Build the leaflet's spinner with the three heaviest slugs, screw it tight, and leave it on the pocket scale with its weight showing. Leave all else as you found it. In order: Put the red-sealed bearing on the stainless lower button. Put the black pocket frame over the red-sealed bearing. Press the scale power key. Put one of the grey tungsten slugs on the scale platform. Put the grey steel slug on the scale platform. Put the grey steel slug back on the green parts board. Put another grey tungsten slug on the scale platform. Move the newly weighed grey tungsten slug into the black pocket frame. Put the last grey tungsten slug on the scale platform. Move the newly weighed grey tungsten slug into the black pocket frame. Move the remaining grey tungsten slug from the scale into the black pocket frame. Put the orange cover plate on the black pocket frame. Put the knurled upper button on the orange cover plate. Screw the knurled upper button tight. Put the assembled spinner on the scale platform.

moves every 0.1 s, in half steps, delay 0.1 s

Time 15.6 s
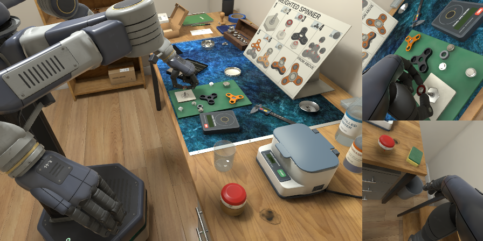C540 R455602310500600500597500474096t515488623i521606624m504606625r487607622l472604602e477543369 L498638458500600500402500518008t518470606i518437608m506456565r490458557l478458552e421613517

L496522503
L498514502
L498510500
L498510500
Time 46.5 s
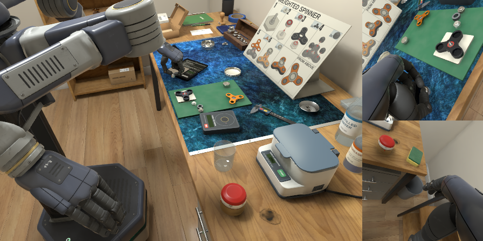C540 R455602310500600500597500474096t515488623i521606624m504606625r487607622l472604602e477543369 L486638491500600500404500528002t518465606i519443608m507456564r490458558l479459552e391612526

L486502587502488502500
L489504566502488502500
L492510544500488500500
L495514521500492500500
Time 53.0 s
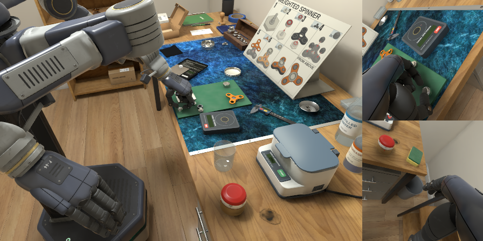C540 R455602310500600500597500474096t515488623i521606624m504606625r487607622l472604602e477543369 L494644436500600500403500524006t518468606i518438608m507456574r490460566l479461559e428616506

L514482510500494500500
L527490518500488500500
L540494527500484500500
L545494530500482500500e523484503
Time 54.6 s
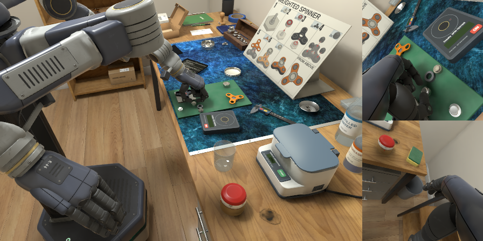C540 R455602310500600500597500474096t515488623i521606624m504606625r487607622l472604602e477543369 L506645444500600500400500507005t518467606i518438607m506456573r490460565l479461559e432614506

Lt500502501i500500501m500500501r500500501l500500501
L498500500t500501501
Lt500497501i500503501
Li501505500
Lt500496500i501505500
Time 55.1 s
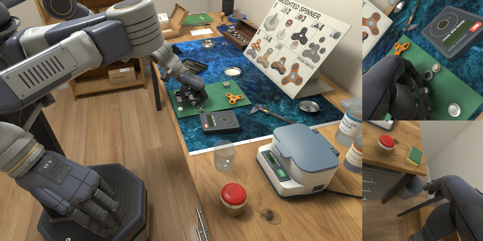C540 R455602310500600500597500474096t515488623i521606624m504606625r487607622l472604602e477543369 L506646444500600500400500507003t518466607i518440608m507456574r490460566l478461560e431614506

Lt500497500i501505500
Lt500500498i500502498l501500499
Lt500498497i500504497m500500497r500500497l501500497
hold
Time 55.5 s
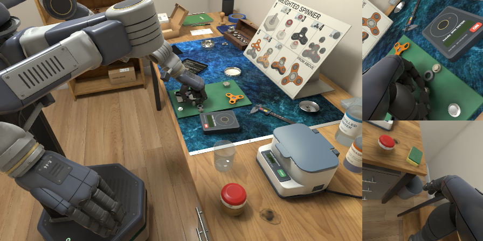C540 R455602310500600500597500474096t515488623i521606624m504606625r487607622l472604602e477543369 L506646444500600500400500507002t518466606i518443608m507456573r490460565l479461559e431614505

Lt501495498m500500497r500500497l501500497
Lm500500497r500500497l500500497
Lt500495498m500500497
Li501504498m500500497r500500497l500500498
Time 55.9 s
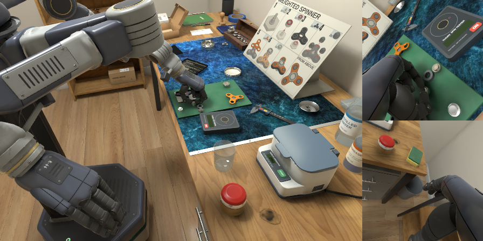C540 R455602310500600500597500474096t515488623i521606624m504606625r487607622l472604602e477543369 L506646444500600500400500507001t518466606i518442608m507456569r490460561l479461555e431614506

hold
L498494500m500500497r500499498l500499498
L498488500
L498480500
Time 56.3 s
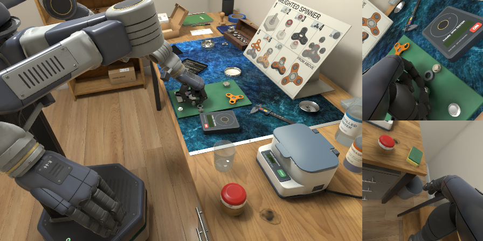C540 R455602310500600500597500474096t515488623i521606624m504606625r487607622l472604602e477543369 L506644444500600500400500507001t518466606i519442608m507456565r490459559l479460553e432614506

L496476503m500499499r500499499l500499499
L494476513
L490476530e493492521
L481480551
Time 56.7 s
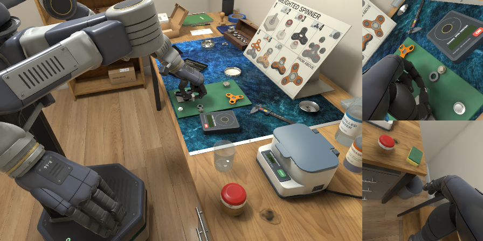C540 R455602310500600500597500474096t515488623i521606624m504606625r487607622l472604602e477543369 L505639447500600500400500507002t518466606i519442608m507455564r490458558l478459552e432613508

L471488571
L467494585500502502500
L466496591e428510536
L466498591500502500500e426508532
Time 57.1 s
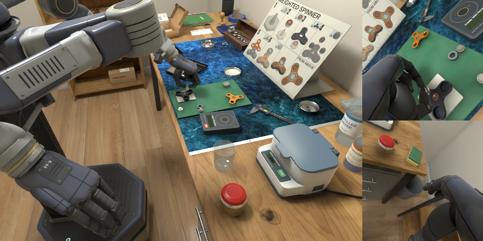C540 R455602310500600500597500474096t515488623i521606624m504606625r487607622l472604602e477543369 L499638465500600500400500508002t518466606i519442608m507455564r490458558l478459552e417615515

L466498591e425506527
L464500592e428504520
L465500594e432500518
L467500593500502502500e435496515
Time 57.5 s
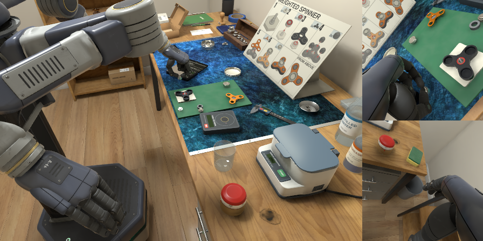C540 R455602310500600500597500474096t515488623i521606624m504606625r487607622l472604602e477543369 L491638485500600500400500509002t518466606i519442608m507455564r490458558l478459552e400617520

L466498591e441492512
L467500585e447490511
L472502577e457492508
L478506560e466494505
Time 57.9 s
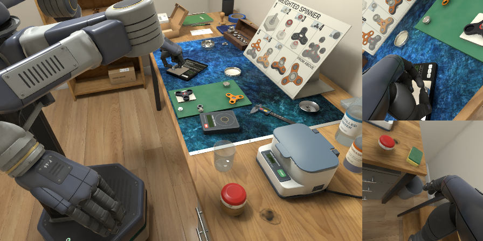C540 R455602310500600500597500474096t515488623i521606624m504606625r487607622l472604602e477543369 L485638504500600500400500510002t518466606i519442608m507455564r490458558l478459552e388615522

L483510541500502500500
L491514519
L497518505
L500516498
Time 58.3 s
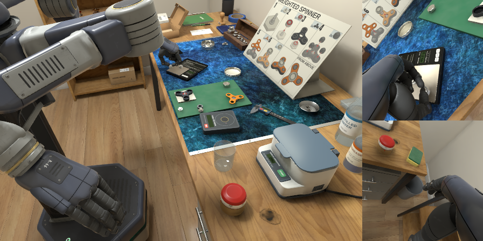C540 R455602310500600500597500474096t515488623i521606624m504606625r487607622l472604602e477543369 L483641510500600500401500511002t518466606i519442608m507455564r490458558l478459552e384615521

L498512500t500497499i500503499
L498506500t500499500i500501500
Lt500501500i500499500
Lt500503500i500498500
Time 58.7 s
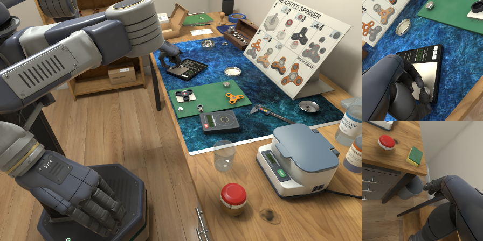C540 R455602310500600500597500474096t515488623i521606624m504606625r487607622l472604602e477543369 L483643510500600500401500511002t518466607i518442608m507455564r490458558l478459552e384616520

Li500497500
Lt500501500i500497500m500501504r500500502l500501502
Lm500500506l500501504
Lm500500506r500501506l500501503
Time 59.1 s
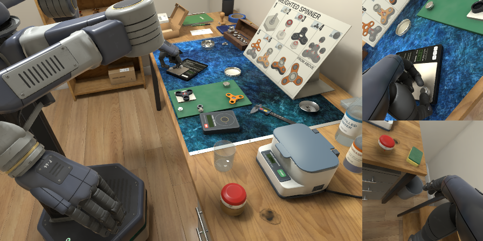C540 R455602310500600500597500474096t515488623i521606624m504606625r487607622l472604602e477543369 L483643510500600500401500511005t518468607i518439608m507456568r490458559l478460554e384616520

Li499499500m500500505l501502503
Lm500501504r500501505l501501503
hold
Lt500496500i501505500l500499503
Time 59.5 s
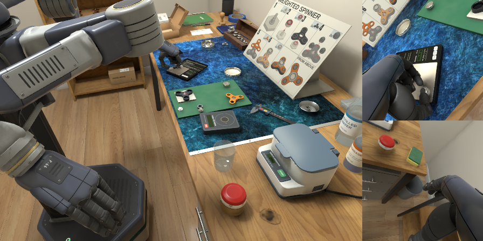C540 R455602310500600500597500474096t515488623i521606624m504606625r487607622l472604602e477543369 L483643510500600500401500511006t518468606i518438608m507457574r490460565l479461558e384616520

Lt500495500
Li501506500l500500501
Lt500501500i500501500
Lt500500498i500503498r500500499l500500499
